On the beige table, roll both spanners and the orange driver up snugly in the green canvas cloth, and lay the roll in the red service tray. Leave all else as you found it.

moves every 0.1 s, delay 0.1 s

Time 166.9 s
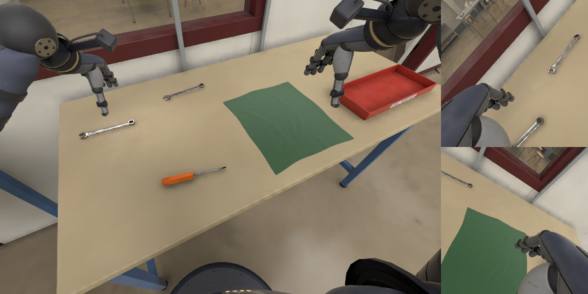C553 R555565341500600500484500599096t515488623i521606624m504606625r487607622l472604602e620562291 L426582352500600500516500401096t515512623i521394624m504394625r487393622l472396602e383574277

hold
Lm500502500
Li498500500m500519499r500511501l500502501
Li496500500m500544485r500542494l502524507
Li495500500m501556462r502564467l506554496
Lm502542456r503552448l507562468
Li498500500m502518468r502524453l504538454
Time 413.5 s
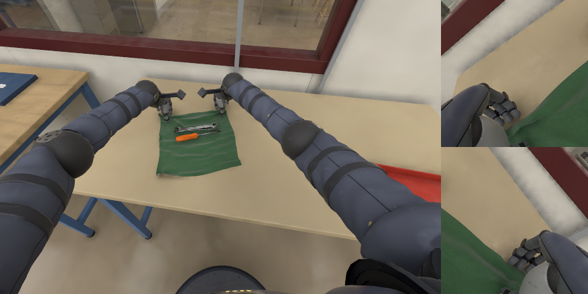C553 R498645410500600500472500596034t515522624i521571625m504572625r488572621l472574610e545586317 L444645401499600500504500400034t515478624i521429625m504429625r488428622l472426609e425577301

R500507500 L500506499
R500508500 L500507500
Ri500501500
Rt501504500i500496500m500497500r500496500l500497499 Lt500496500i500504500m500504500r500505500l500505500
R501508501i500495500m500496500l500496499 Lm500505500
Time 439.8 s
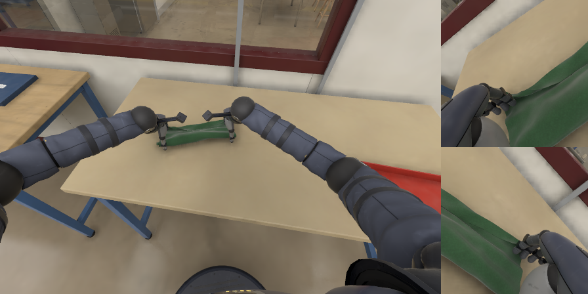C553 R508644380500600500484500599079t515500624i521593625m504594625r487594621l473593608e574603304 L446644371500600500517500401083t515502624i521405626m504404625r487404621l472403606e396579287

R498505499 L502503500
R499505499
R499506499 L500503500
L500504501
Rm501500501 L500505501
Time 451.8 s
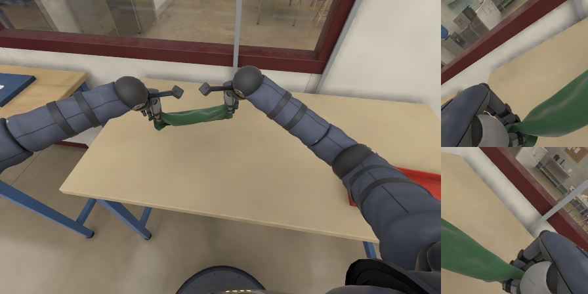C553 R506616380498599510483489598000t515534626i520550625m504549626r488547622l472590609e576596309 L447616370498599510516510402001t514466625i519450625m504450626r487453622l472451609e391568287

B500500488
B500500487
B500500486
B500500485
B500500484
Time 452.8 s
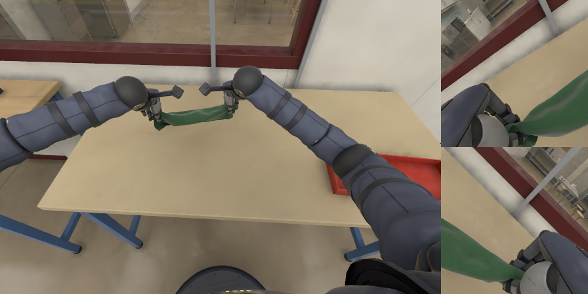C553 R506616380498599510483489598000t515534626i520550625m504549626r488547622l472590609e576596309 L447616370498599510516510402001t514466625i519450625m504450626r487453622l472451609e391568287

B500500483
B500500484
B500500485
B500500486
B500500487
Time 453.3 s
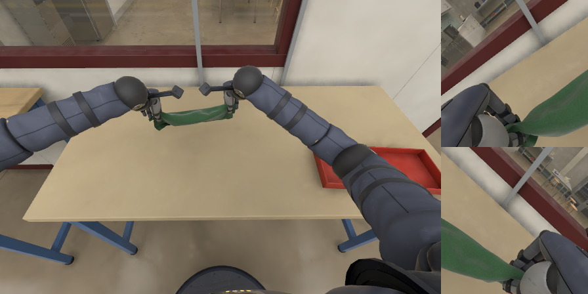C553 R506616380498599510483489598000t515534626i520550625m504549626r488547622l472590609e576596309 L447616370498599510516510402001t514466625i519450625m504450626r487453622l472451609e391568287

B500500489
B500500490
B500500492
B500500494
B500500497
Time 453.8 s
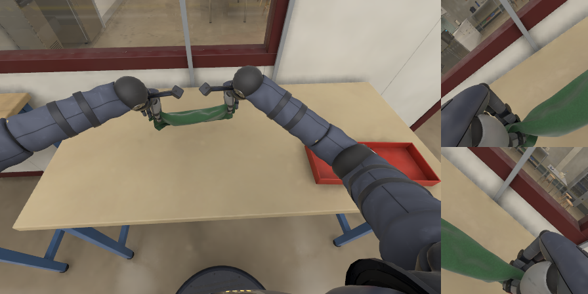C553 R506616380498599510483489598000t514534626i520550625m504549626r488547622l472590609e576596309 L447616370498599510516510402001t514466625i519450625m504450626r487453622l472451609e391568287

hold
B500500499
hold
B500500499
B500500498
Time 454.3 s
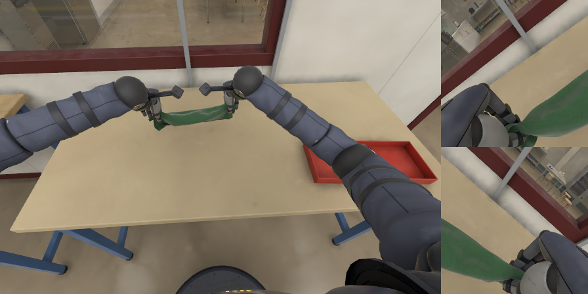C553 R506616380498599510483489598000t514534626i520550625m504549626r488547622l472590609e576596309 L447616370498599510516510402001t514466625i519450625m504450626r487453622l472451609e391568287

B500500497
B500500497
B500500496
B500500496
B500500495
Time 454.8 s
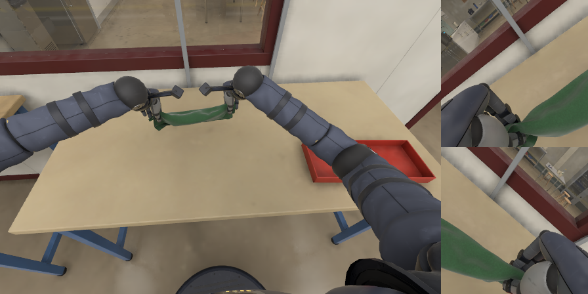C553 R506616380498599510483489598000t514534626i520550625m504549626r488547622l472590609e576596309 L447616370498599510516510402001t514466625i519450625m504450626r487453622l472451609e391568287

B500500495
B500500494
B500500493
B500500493
B500500493
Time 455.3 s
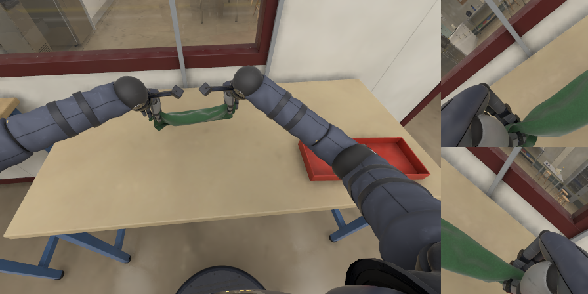C553 R506616380498599510483489598000t514534626i520550625m504549626r488547622l472590609e576596309 L447616370498599510516510402001t514466625i519450625m504450626r487453622l472451609e391568287

B500500493
B500500492
B500500492
B500500491
B500500491
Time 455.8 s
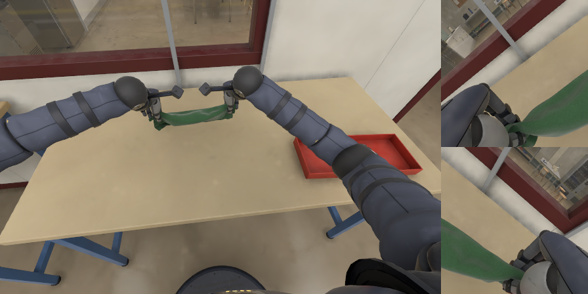C553 R506616380498599510483489598000t514534626i520550625m504549626r488547622l472590609e576596309 L447616370498599510516510402001t515466625i519450625m504450626r487453622l472451609e391568287

B500500491
B500500491
B500500491
B500500491
B500500491
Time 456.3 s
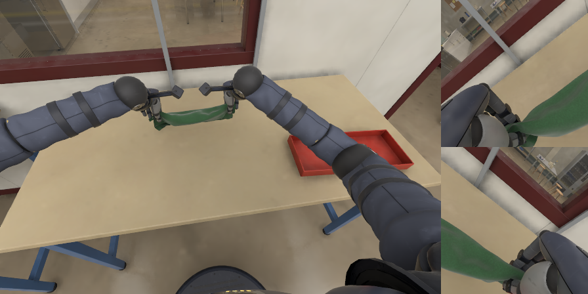C553 R506616380498599510483489598000t514534626i520550625m504549626r488547622l472590609e576596309 L447616370498599510516510402001t515466625i519450625m504450626r487453622l472451609e391568287

B500500491
B500500491
B500500491
B500500491
B500500491
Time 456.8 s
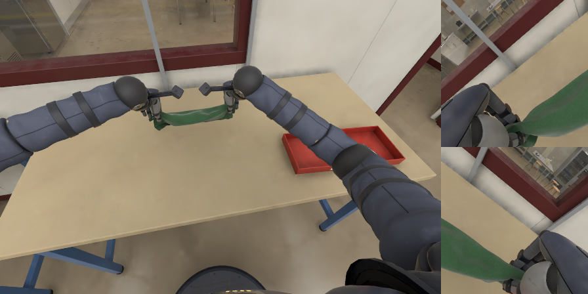C553 R506616380498599510483489598000t514534626i520550625m504549626r488547622l472590609e576596309 L447616370498599510516510402001t515466625i519450625m504450626r487453622l472451609e391568287

B500500492
B500500492
B500500492
B500500492
B500500493
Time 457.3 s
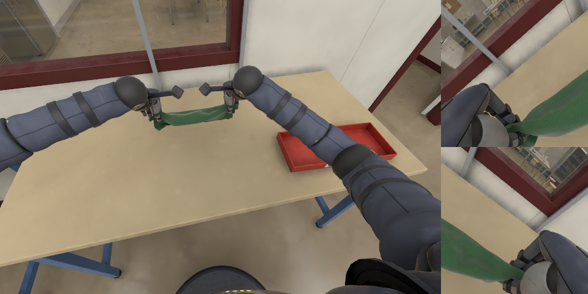C553 R506616380498599510483489598000t514534626i520550625m504549626r488547622l472590609e576596309 L447616370498599510516510402001t515466625i519450625m504450626r487453622l472451609e391568287

B500500494
B500500494
B500500494
B500500494
B500500495
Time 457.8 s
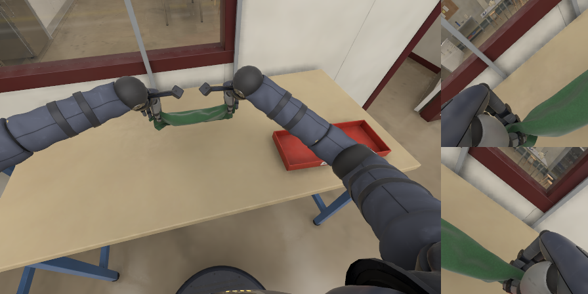C553 R506616380498599510483489598000t514534626i520550625m504549626r488547622l472590609e576596309 L447616370498599510516510402001t515466625i519450625m504450626r487453622l472451609e391568287

B500500496
B500500497
B500500497
hold
B500500498
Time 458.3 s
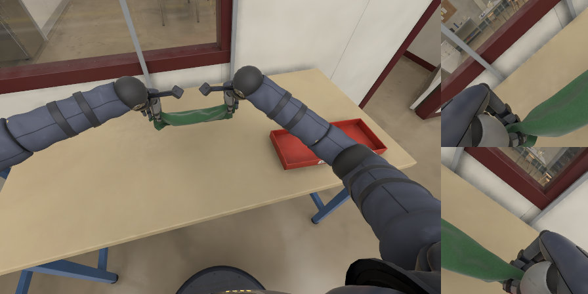C553 R506616380498599510483489598000t514534626i520550625m504549626r488547622l472590609e576596309 L447616370498599510516510402001t515466625i519450625m504450626r487453622l472451609e391568287

hold
hold
B500500499
B500500498
B500500496
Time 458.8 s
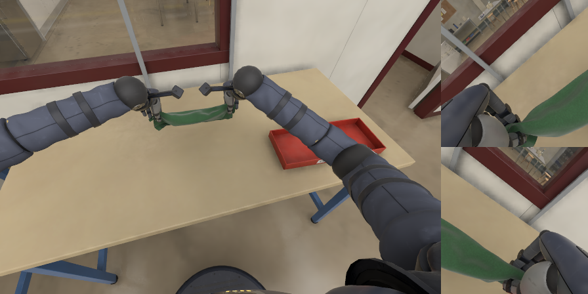C553 R506616380498599510483489598000t514534626i520550625m504549626r488547622l472590609e576596309 L447616370498599510516510402001t515466625i519450625m504450626r487453622l472451609e391568287

B500500494
B500500491
B500500489
B500500488
B500500487
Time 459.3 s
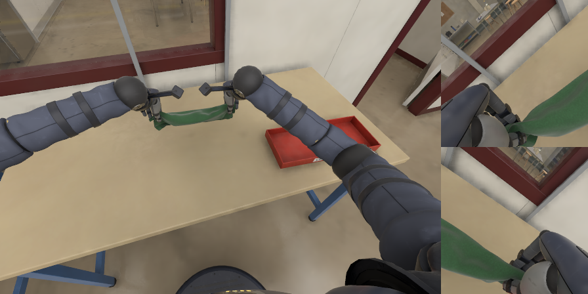C553 R506616380498599510483489598000t514534626i520550625m504549626r488547622l472590609e576596309 L447616370498599510516510402001t515466625i519450625m504450626r487453622l472451609e391568287

B500500485
B500500484
B500500483
B500500483
B500500483
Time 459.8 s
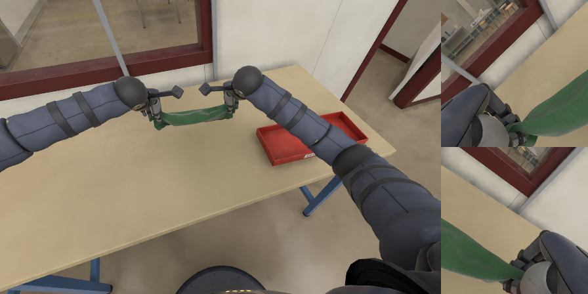C553 R506616380498599510483489598000t514534626i520550625m504549626r488547622l472590609e576596309 L447616370498599510516510402001t515466625i519450625m504450626r487453622l472451609e391568287

B500500483
B500500482
B500500482
B500500483
B500500485
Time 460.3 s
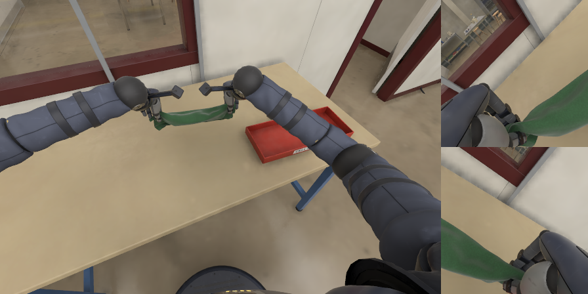C553 R506616380498599510483489598000t514534626i520550625m504549626r488547622l472590609e576596309 L447616370498599510516510402001t515466625i519450625m504450626r487453622l472451609e391568287

B500500486
B500500486
B500500487
B500500489
B500500492
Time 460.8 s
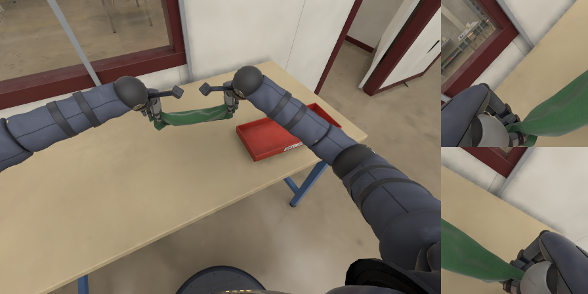C553 R506616380498599510483489598000t514534626i520550625m504549626r488547622l472590609e576596309 L447616370498599510516510402001t515466625i519450625m504450626r487453622l472451609e391568287

B500500494
B500500495
hold
hold
hold
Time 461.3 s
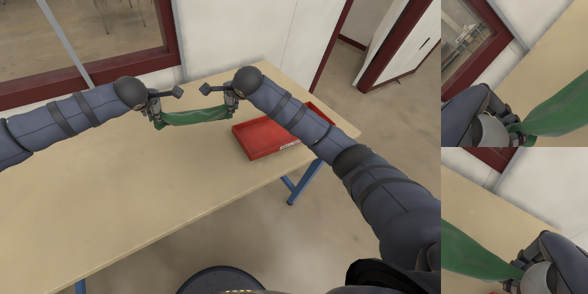C553 R506616380498599510483489598000t514534626i520550625m504549626r488547622l472590609e576596309 L447616370498599510516510402001t515466625i519450625m504450626r487453622l472451609e391568287

B500500499
hold
B500500498
B500500497
B500500496
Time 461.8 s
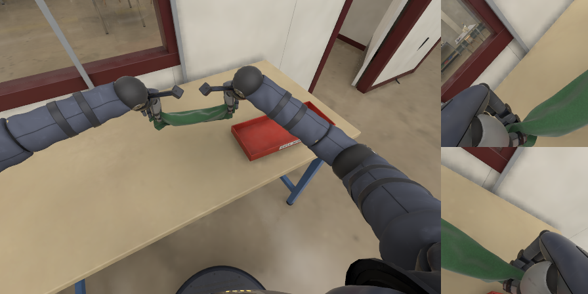C553 R506616380498599510483489598000t514534626i520550625m504549626r488547622l472590609e576596309 L447616370498599510516510402001t515466625i519450625m504450626r487453622l472451609e391568287

B500500495
B500500495
B500500495
B500500495
B500500494
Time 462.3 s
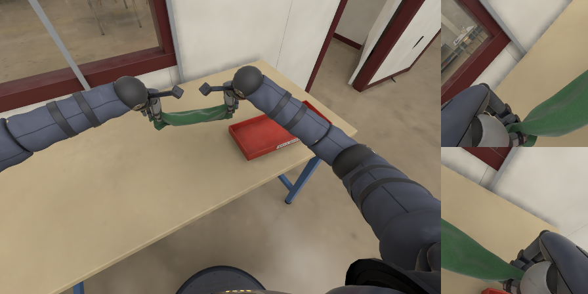C553 R506616380498599510483489598000t514534626i520550625m504549626r488547622l472590609e576596309 L447616370498599510516510402001t515466625i519450625m504450626r487453622l472451609e391568287

B500500493
B500500493
B500500492
B500500492
B500500492
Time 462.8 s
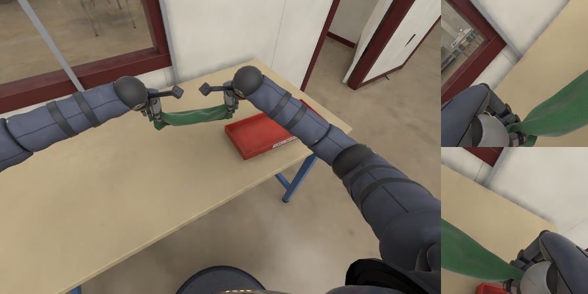C553 R506616380498599510483489598000t514534626i520550625m504549626r488547622l472590609e576596309 L447616370498599510516510402001t515466625i519450625m504450626r487453622l472451609e391568287

B500500492
B500500491
B500500491
B500500491
B500500491
